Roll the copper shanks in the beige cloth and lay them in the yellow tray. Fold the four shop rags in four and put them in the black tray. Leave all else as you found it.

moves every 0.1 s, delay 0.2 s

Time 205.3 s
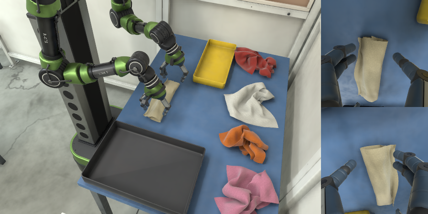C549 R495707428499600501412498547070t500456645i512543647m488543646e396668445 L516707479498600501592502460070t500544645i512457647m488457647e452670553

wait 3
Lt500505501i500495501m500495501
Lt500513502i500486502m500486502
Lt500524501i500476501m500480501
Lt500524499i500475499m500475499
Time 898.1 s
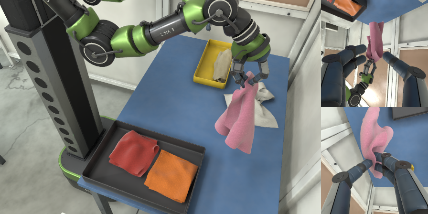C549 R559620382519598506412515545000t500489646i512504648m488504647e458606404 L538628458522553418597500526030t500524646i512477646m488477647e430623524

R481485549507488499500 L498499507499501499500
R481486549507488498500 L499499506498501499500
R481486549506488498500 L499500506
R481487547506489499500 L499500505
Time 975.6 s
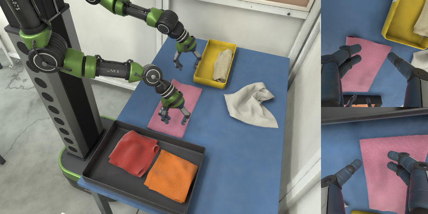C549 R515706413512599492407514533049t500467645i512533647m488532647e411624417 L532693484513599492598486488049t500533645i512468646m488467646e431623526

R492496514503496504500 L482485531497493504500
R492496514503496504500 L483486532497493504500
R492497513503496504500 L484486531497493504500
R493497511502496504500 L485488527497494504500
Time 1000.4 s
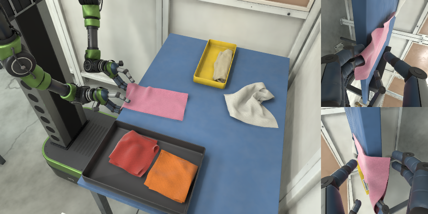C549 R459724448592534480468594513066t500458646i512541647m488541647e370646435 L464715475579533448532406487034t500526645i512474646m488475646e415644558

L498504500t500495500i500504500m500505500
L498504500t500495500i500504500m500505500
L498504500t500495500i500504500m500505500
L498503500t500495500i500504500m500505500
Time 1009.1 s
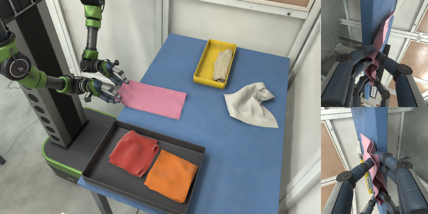C549 R451716454591531473471595512000t500493647i512507649m488510648e367645430 L458715478579530447528405488000t500505646i512493647m488495648e418644557

Rm500492499
Rt500508496i500492496m500494497
Rt500517492i500486494m500488494
Rt500524486i500480490m500482490
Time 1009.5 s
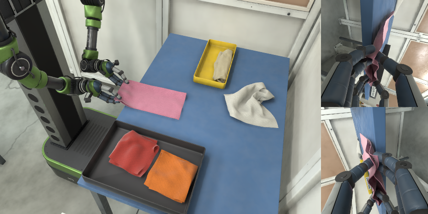C549 R450717454591531473471595512000t500492647i512506648m488507648e368645431 L458715478579530447528405488000t500505646i512493647m488495648e418644557

Rt500526485i500478489m500481490
hold
hold
R501495499501500502500 L501495500501500502500
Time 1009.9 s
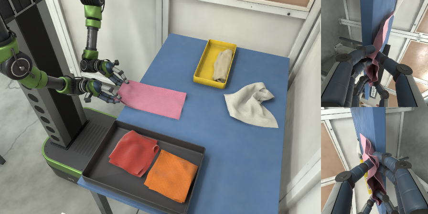C549 R450717454591531473471595512000t500493646i512505648m488506647e368645431 L458715478579530447528405488000t500505646i512493647m488495648e418644557

R502488498502500504500 L503489498502500504500
R504479496503500508500 L505480497504500508500
R505472495504500510500 L507474495505500511500
R506467494505500512500 L508469495505500513500
R507464494506499513500 L509467494505500513500
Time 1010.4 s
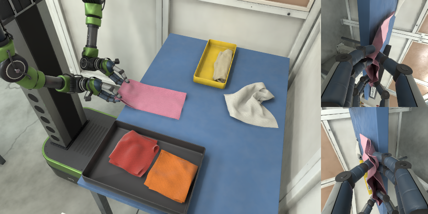C549 R451714453590535473467593514000t500493646i512505648m488506647e364645426 L459713478578535448532406486000t500505646i512493647m488495648e419643562

R508463493506499513500 L510466494505500513500
R509463493506499513500 L511465493505500513500
R510463492505500512500 L512465491505500513500
R511463491505501512500 L512464490505500513500
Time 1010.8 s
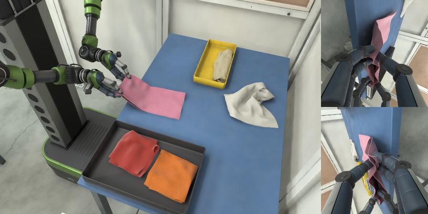C549 R454704451583550476453586519000t500493646i512505648m488506647e353641415 L462703476572549451546413480000t500505646i512493647m488495648e416638575

R512463489506501512500 L513464489505500513500
R513463487506501512500 L514463488505501513500
R514462487506501512500 L515463487505501513500
R515462486506501512500 L516462486504501512500
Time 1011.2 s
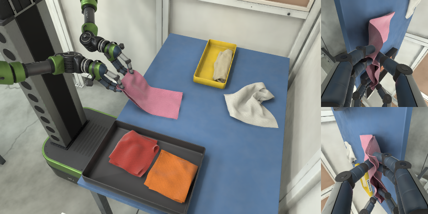C549 R457693448575563479442577525000t500493646i512505648m488506647e344638413 L466693473564563455559423475000t500505646i512493647m488496648e408636580

R515462487506501512500 L516462486504500512500
R515462486505501512500 L516462486504500512500
R515462487505501512500 L516463486505501513500
R515462486505501512500 L516463486505501513500
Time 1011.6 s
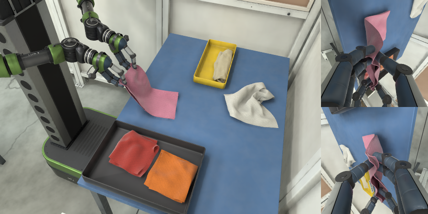C549 R461681444564575483432566531000t500493646i512505648m488506647e339638419 L471681469553574459569434471000t500505646i512493647m488496648e401636577

R515463487506501512500 L516463486505501513500
R515463486506501513500 L515464486505501513500
R516464486505501513500 L515464485505501513500
R516465485505501513500 L515465484506501513500
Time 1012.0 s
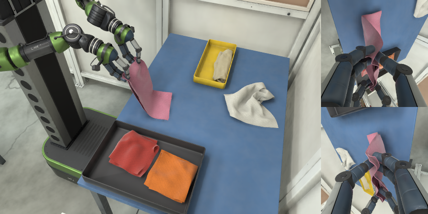C549 R466669440553584487424554536000t500493646i512505648m488506647e342640427 L476669464542583463578446468000t500505646i512493647m488496648e400640567

R516467483505501513500 L516466483506502513500
R517468482506501513500 L517468482506502514500
R518469480506501513500 L518469480505501514500
R518470479507501513500 L519470479505501514500
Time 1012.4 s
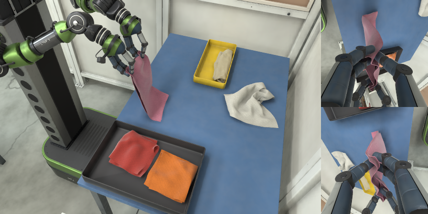C549 R471658435540591492418540540000t500493646i512505648m488506647e354644434 L481658459529590468585460465000t500505646i512493647m488496648e406644552

R518471478507501513500 L519471478506501514500
R518472477507501513500 L520472478506501514500
R519472477506501513500 L519472478506501514500
R519472477506501513500 L519472478506501513500
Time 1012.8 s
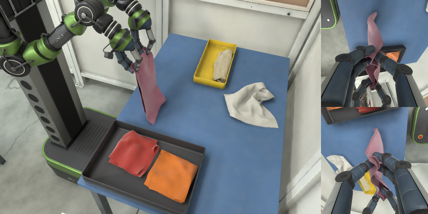C549 R477649428527596499413524544000t500493646i512505648m488506647e374646436 L487649453514595473589476462000t500505646i512493647m488496648e419645533

R519472477506502513500 L519472478506501513500
R518472477507502513500 L520472478505501513500
R518472477507502513500 L520472479505501514500
R518472477507501513500 L519472478505501514500
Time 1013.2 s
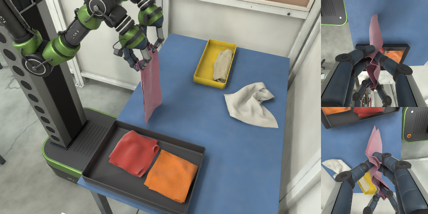C549 R483640421512599506412508546000t500493646i512505648m488506647e396642434 L493640445499598480591493460000t500505646i512493647m488496648e434641515

R519472477506501513500 L519472479506501514500
R518473478506501513500 L519473479505501513500
R515476481505501511500 L516476482504501511500
R511481485504501509500 L512481486503501509500
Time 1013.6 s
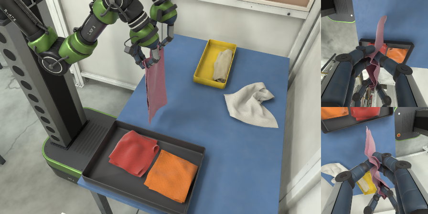C549 R489632413498599514412491547000t500493646i512505648m488506647e414635427 L499632438483597486591510459000t500505646i512493647m488496648e448631502

R506488491 L507488492
hold
R500497499501500501500
L499498501500500500500
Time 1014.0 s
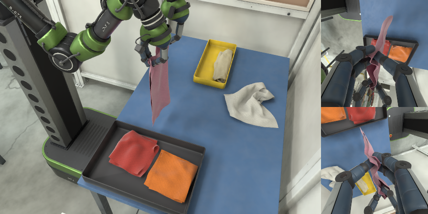C549 R494625408487597519415479547000t500493646i512505648m488506647e426627422 L504625432472595490588522458000t500505646i512493647m488496647e457623494

hold
hold
hold
R499499501
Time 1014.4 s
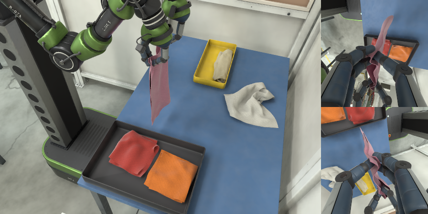C549 R494625407486597520415478547000t500493646i512505648m488506647e426626421 L504625432471595490588522458000t500505646i512493647m488496647e458622493

hold
hold
hold
hold
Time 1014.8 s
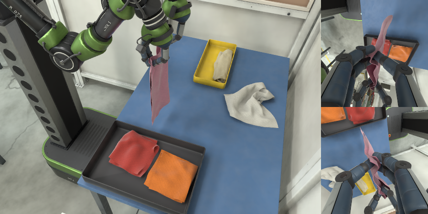C549 R494625407486597520415478547000t500493646i512505648m488506647e426626421 L504625432471595490588522458000t500505646i512493647m488496647e458622493

hold
B501497500
B503488500
B506476501
L498500497 B509463501
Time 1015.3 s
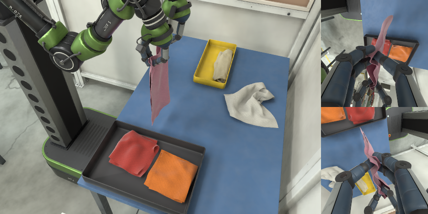C549 R494625407486597520415478547000t500493646i512505648m488506647e426626421 L504625432471595490588522458000t500505646i512493647m488496647e458622493

B511453501
B513446501
B514442501
B514442501
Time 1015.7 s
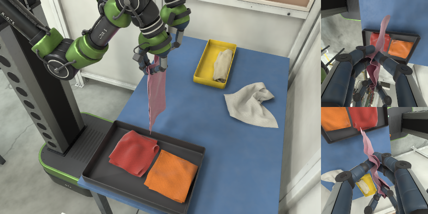C549 R492625394486597519415478547000t500493646i512505648m488506647e424626406 L502625419471595490588522459000t500505646i512493647m488496647e455622478

B513445501
B512451501
B510460501
B507471500
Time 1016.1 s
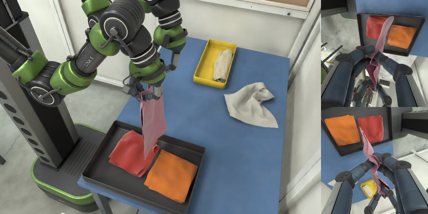C549 R488625368486597520414478547000t500493646i512505648m488506647e421626382 L498625392471595491588522459000t500505646i512493647m488496647e451622454

B504483500
hold
hold
hold
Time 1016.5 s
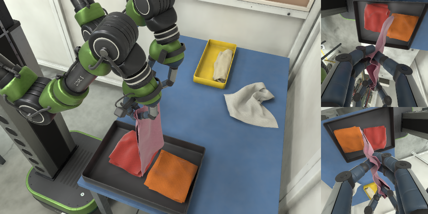C549 R486625354486597520414478547000t500493646i512505648m488506647e419626369 L496625379471595491588523459000t500505646i512493647m488496647e449622441

hold
hold
hold
hold
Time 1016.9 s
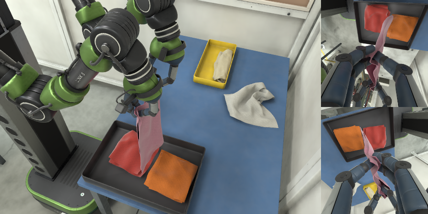C549 R486624356486597519414478547000t500493646i512505648m488506647e419626369 L496625381471595490588522459000t500505646i512493647m488496647e449622441

hold
hold
hold
hold
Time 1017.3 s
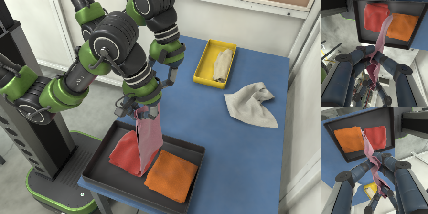C549 R486625354486597520414478547000t500493646i512505648m488506647e419626369 L496625379471595490588522459000t500505646i512493647m488496647e449622440

hold
hold
hold
hold
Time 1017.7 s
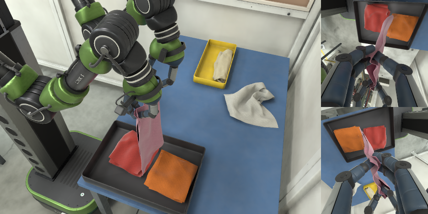C549 R486625355486597520414478547000t500493646i512505648m488506647e419626369 L496625380471595490588522459000t500505646i512493647m488496647e449622441

hold
hold
hold
hold
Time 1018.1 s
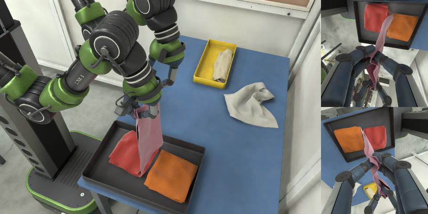C549 R486625355486597520414478547000t500493646i512505648m488506647e419626369 L496625380471595490588522459000t500505646i512493647m488496647e449622441

hold
hold
hold
hold
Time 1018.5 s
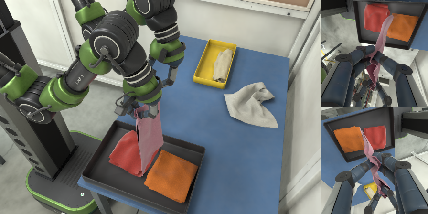C549 R486625355486597520414478547000t500493646i512505648m488506647e419626369 L496625380471595490588522459000t500505646i512493647m488496647e449622441

hold
hold
R499501501 L499501501
R499507501e501507500 L499507501e501507500
R499516501e501516500 L499516501e501516500
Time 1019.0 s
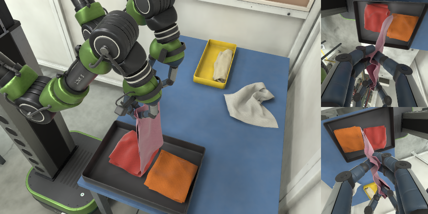C549 R486625355486597520414478547000t500493646i512505648m488506647e419626369 L496625380471595490588522459000t500505646i512493647m488496647e449622441

R499524501e501524500 L499524501e501524500
R499527501e501527499 L499527501e501527500
R499523500e502524499 L499523501e502524499
R499515500e502516499 L499515501e502516499
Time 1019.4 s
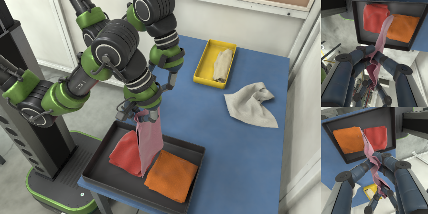C549 R486630355486597520414478547000t500493646i512505648m488506647e418631369 L496630380471595490588522459000t500505646i512493647m488496647e449626441

hold
R499501501
hold
hold
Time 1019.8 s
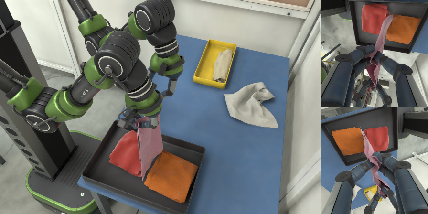C549 R486635355486597520414478547000t500493646i512505648m488506647e419637369 L496635380471595490588522459000t500505646i512493647m488496647e449632440

hold
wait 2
R498503501 L498503502
R498507502 L497506503500499500500
R499512502 L497511504500498500500
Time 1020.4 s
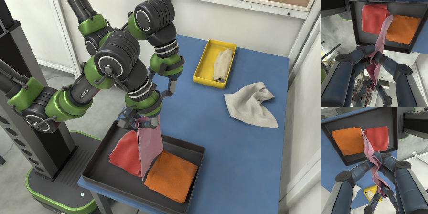C549 R486636355486597520414478547000t500493646i512505648m488506647e419637369 L496635380471595490588522459000t500505646i512493647m488496647e449633441

R501515501 L498514503500497500500
R505515498500500501500 L503515501
R509514496501501501500 L508514498501499501500
R514511494501501501500 L513512495501500502500
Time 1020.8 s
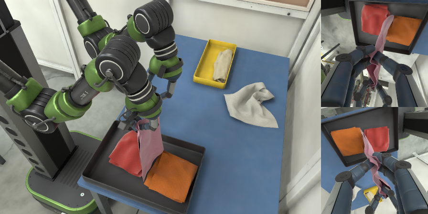C549 R486639355486597520414478547000t500493646i512505648m488506647e417639369 L496638380471595490589522461000t500505646i512493647m488496647e448634442

R517510493501502501500 L516510493
R518510492501502502500 L518510493501500502500
R517510492 L518510493
R516510493500502501500 L518510493
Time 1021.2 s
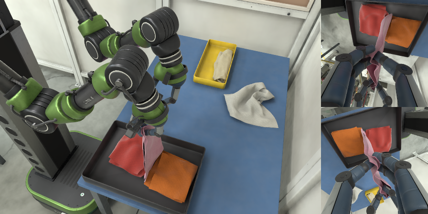C549 R490643354484596521415476547000t500493646i512505648m488506647e418638369 L499643379470595491589525462000t500505646i512493647m488496647e449633442

R516511493 L517511493
R515512493 L517512494
R516513493499501499500 L517512494499500499500
R516513493499501498500 L517513493
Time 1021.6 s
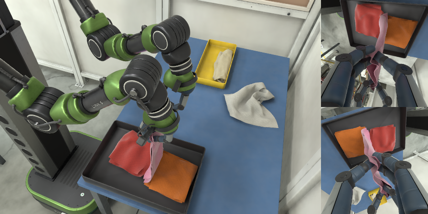C549 R496647351483596522417474549000t500493646i512505648m488506647e421635367 L505647376468594491589526462000t500505646i512493647m488496647e452631440

R515513493 L517513493
R515513493 L516513493499500498500
R515514493500501499500 L516513493
R514514493499501498500 L516514494499500498500
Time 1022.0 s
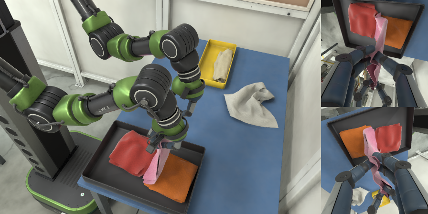C549 R501651349484596521417475550000t500493646i512505648m488506647e422634367 L511651374469595491589526462000t500505646i512493647m488496647e454629440

R514514493499501497500 L516514494499500497500
R513515494498500497500 L515514494499500497500
R513515494498500497500 L514514494498500497500
R513515494498500497500 L514515494498500497500
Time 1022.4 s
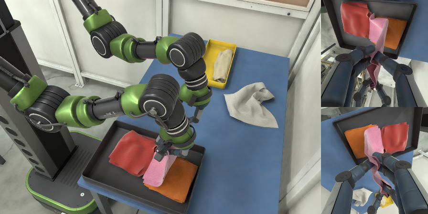C549 R507656346485597521417476550000t500493646i512505648m488506647e424633366 L516656371470595490589524462000t500505646i512493647m488496647e456626439

R513515494498500497500 L515515494498500496500
R513515494498500496500 L515515494499500496500
R513515494498500496500 L515515494499500496500
R513516494498500496500 L514516494498500496500
